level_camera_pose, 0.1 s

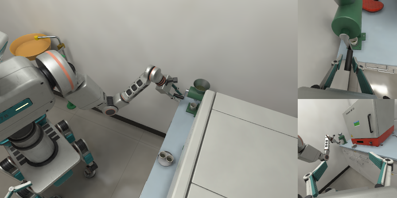R -373 819 150, 82 17 55, 53 15 -83, 144. L 221 963 780, 66 75 2, -38 35 -86, 37. Camera 1024, 3 79 62, 100 -4 0
R407705287582517555553515417144 L555741445566575502462535414037

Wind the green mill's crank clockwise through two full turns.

L555742445566575501462535414051
